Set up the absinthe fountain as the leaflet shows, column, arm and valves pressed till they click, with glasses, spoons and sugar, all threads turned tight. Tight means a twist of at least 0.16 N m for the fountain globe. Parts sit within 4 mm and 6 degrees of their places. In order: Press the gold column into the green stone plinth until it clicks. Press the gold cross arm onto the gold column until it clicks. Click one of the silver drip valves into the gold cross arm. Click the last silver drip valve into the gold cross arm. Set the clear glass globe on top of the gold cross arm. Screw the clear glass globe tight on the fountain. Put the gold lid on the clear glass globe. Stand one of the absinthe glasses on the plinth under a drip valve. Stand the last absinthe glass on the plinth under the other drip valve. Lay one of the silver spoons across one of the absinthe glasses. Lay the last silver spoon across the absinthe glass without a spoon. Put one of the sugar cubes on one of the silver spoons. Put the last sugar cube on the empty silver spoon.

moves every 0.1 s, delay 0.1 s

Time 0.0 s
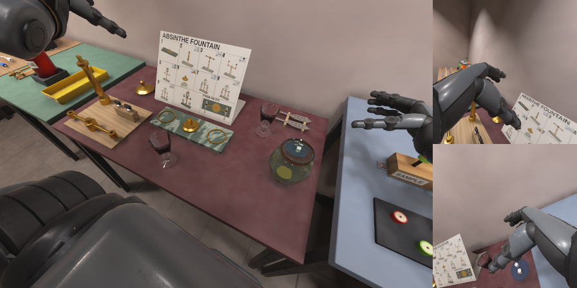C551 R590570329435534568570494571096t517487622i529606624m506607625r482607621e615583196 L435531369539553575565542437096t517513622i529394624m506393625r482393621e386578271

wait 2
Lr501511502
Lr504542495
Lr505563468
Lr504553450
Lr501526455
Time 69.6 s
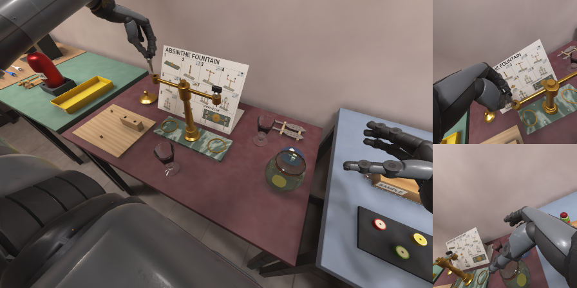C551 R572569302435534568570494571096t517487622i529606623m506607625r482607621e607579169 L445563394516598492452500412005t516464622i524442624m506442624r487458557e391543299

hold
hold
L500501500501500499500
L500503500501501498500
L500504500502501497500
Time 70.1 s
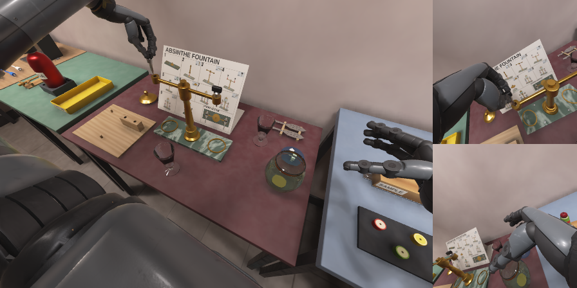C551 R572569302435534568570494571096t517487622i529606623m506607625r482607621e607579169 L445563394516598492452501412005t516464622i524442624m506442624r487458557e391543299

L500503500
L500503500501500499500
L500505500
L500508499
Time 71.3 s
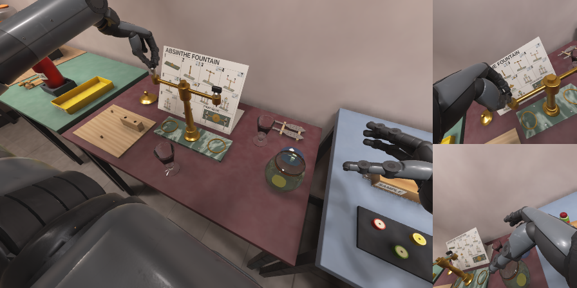C551 R572570302435534568570494571096t517487622i529606623m506607625r482607621e606579169 L445571395519598495451505413005t516464622i524442624m506442624r487458557e390546297

hold
L500507500
L500511500
L500515500
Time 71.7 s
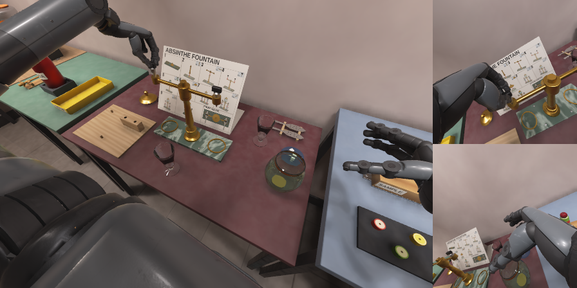C551 R572570302435534568570494571096t517487622i529606623m506607625r482607621e606579169 L445571395519598495451505413005t517463622i524442624m506442624r487458557e390546297

L499519500
L499523500
L500525501
L500520500
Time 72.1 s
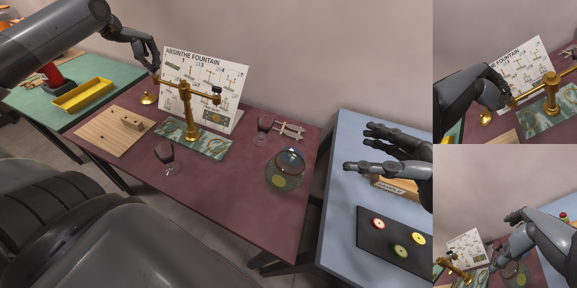C551 R572570302435534568570493571096t517487622i529606623m506607625r482607621e606579170 L445575395519598495451505413005t517463622i524442624m506442623r487458557e389548297

L501517499
hold
hold
L500512500
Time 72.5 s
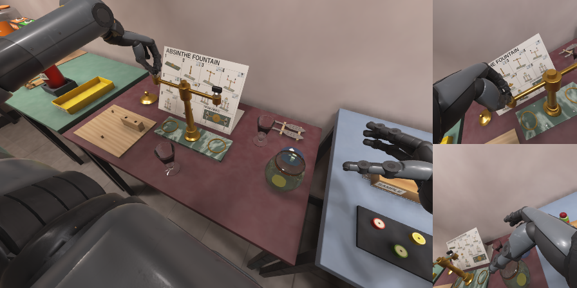C551 R572569302435534568570493571096t517487622i529606623m506607625r482607621e607579170 L445576395519598496451506413005t516463622i524442624m506442623r487458557e389548297

L500507500
L500502500
L500498500
L500498500
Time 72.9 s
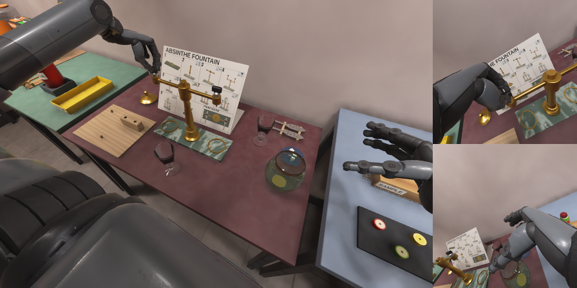C551 R572569302435534568570494571096t517487622i529606623m506607625r482607621e607579169 L445576394519598495451505413005t516463622i524442624m506442623r487458557e389548296

L500498500
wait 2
Lt504475489i499514495m500512494
Lt500499500i500501500m500501500
Lt500501500i500499500m500499500
Lt500501500i500499500m500499500
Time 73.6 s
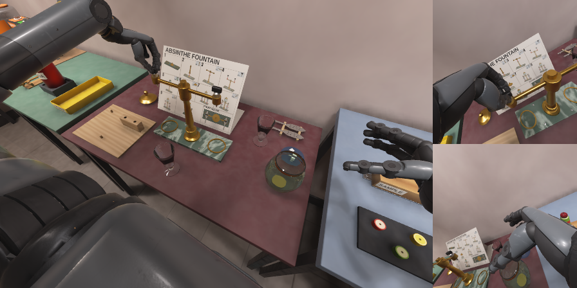C551 R572569302435534568570494571096t517487622i529606623m506607625r482607621e607579169 L445576394519598494451504413007t516464622i525441625m506442624r487458557e389548296

L500499499t500501499i500498499m500498499
Lt500501499i500498499m500498499
Lt500507500i501492500m500492500r500501504
Lr500502506
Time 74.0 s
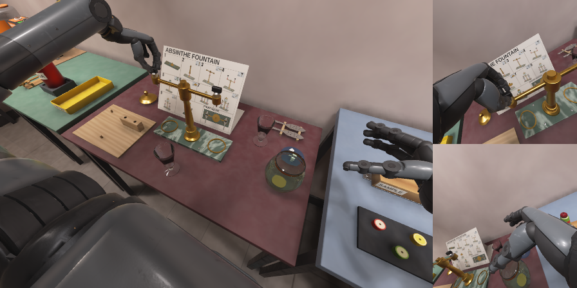C551 R572569302435534568570494571096t517487622i529606623m506607625r482607621e607579169 L445575394519598494451504413012t516467622i525439624m506439624r487458557e389548296

Lt501505501i500496500m500496501r500502506
Lr500501506
L499498501
L496494502r500500503
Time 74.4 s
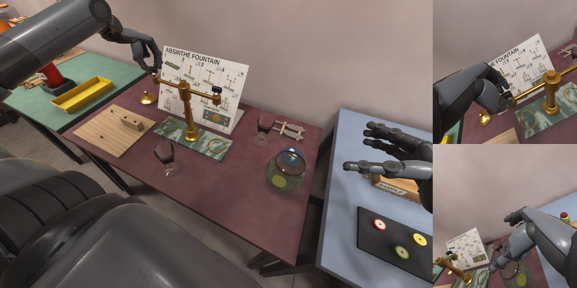C551 R572570302435534568570494571096t517487622i529606623m506607625r482607621e607579169 L445575394519598494451504413024t517473623i525433624m506433624r487460563e389548296

L493490503
L490488502
L487487498e499499498
L483488491e496505493
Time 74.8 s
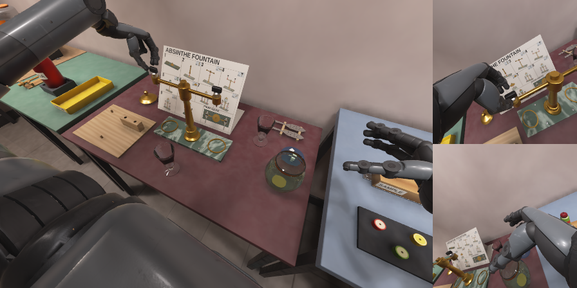C551 R572570302435534568570494571096t517487622i529606623m506607625r482607621e607579169 L442572395519598494451504413023t517473623i525433624m506433625r487460566e390547297

L482491487e494510489
L486494488
L492497493
hold
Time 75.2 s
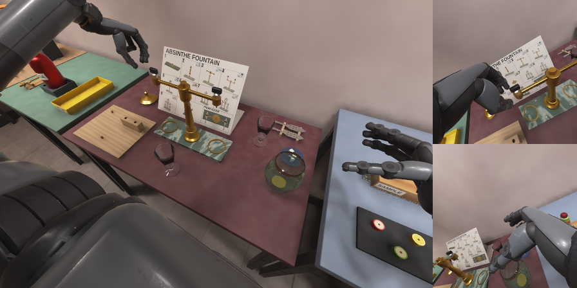C551 R572570302435534568570493571096t517487622i529606623m506607625r482607621e606579169 L436568391519598495451505413023t517473623i525433624m506433625r487460566e388551293

hold
hold
hold
R500498500 L500498499
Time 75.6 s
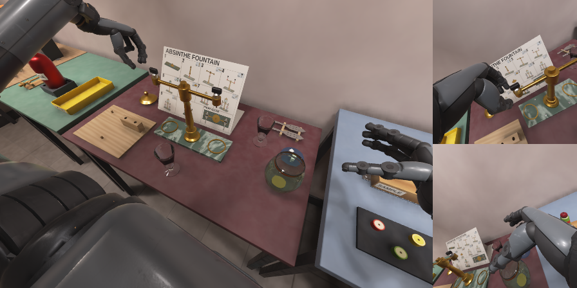C551 R572570302435534568570494571096t517487622i529606623m506607625r482607621e606579169 L435568390519598494451504413023t517473623i525433624m506433625r487460566e387552292

R500494500 L500494500e500494499
R500489500e501490500 L500489500e500488500
R500483500e501484500 L500483500e500483500
R500478500e501480500 L500478499e500480500
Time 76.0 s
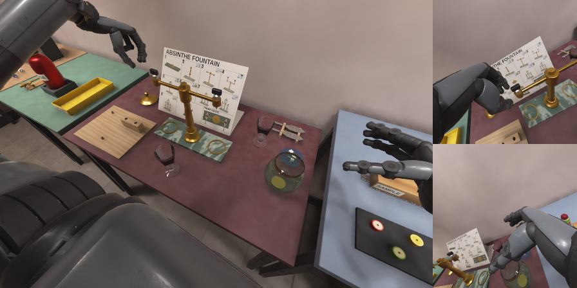C551 R572570302435534568570494571096t517487622i529606623m506607625r482607621e607579169 L435567390519598494451504413023t517473623i525433624m506433625r487460566e387551292

R500473500e501477501 L500473500e500477501
R500473499e501476501 L500473500e500476501
R500477499e501478500 L500476500e500478500
R500481500e500481500 L500481500e500481500
